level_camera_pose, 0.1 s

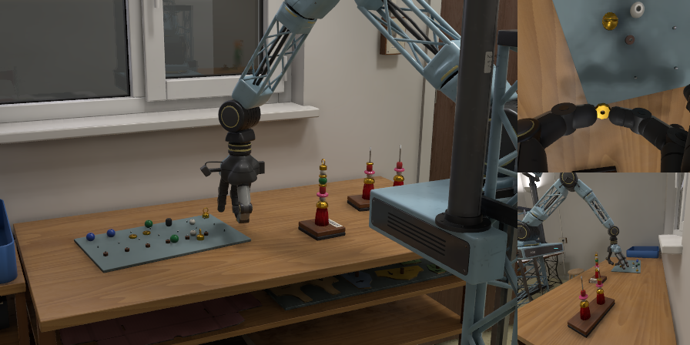R -50 571 1652, -1 100 0, -24 0 97, 13, tips 0 -20 158, 30 105 171, 0 16 160, -30 101 173. Base. Camera 629, 0 26 97, 100 0 0
R488643663499600500476500597013t500500500i500500500m500500500r500500500 B500500500

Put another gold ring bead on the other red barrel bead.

R493632667499600500470500596000t500503498i500495503m500495498
